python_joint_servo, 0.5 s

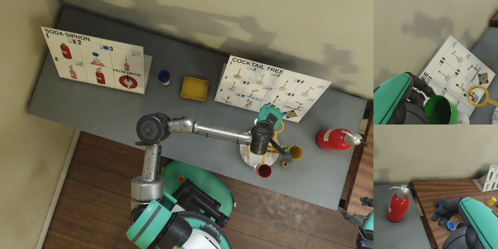R joints 144 72 -108 113 86 -88 67, 461 -301 452, 8 16 -98, 90 -43 1, 58, tips 15 11 124, 24 83 125, 6 84 125, -10 40 66, -21 39 59. L joints 106 37 -81 100 71 -87 60, 530 81 374, -1 0 -100, -100 3 1, 35, tips 16 -13 124, 15 -80 125, 7 -45 63, -10 -43 56, -22 -42 51. Torso joints 320. Base. Camera 293 271 1414, 5 3 -100, 61 -79 1
right.servo_j([2.513, 1.248, -1.891, 1.965, 1.498, -1.528, 1.169])
right.gripper.move(0.058)
right.move_thumb(0.015, 0.011, 0.124)
right.move_index(0.024, 0.083, 0.125)
right.move_middle(0.006, 0.084, 0.125)
right.move_ring(-0.010, 0.040, 0.066)
right.move_little(-0.021, 0.039, 0.059)
left.servo_j([1.847, 0.645, -1.414, 1.742, 1.236, -1.517, 1.054])
left.gripper.move(0.035)
left.move_thumb(0.016, -0.013, 0.124)
left.move_index(0.015, -0.080, 0.125)
left.move_middle(0.007, -0.045, 0.063)
left.move_ring(-0.010, -0.043, 0.056)
left.move_little(-0.022, -0.042, 0.051)
torso.move(0.320)
base.move(0.000, 0.000, 0.000)

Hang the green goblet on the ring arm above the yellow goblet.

right.servo_j([2.513, 1.248, -1.890, 1.967, 1.499, -1.529, 1.171])
right.move_index(0.024, 0.084, 0.125)
right.move_little(-0.022, 0.039, 0.060)
left.servo_j([1.830, 0.436, -1.427, 1.501, 1.240, -1.408, 0.908])
left.gripper.move(0.020)
left.move_thumb(0.016, -0.026, 0.122)
left.move_index(0.016, -0.066, 0.123)
left.move_ring(-0.010, -0.044, 0.056)
left.move_little(-0.021, -0.042, 0.051)
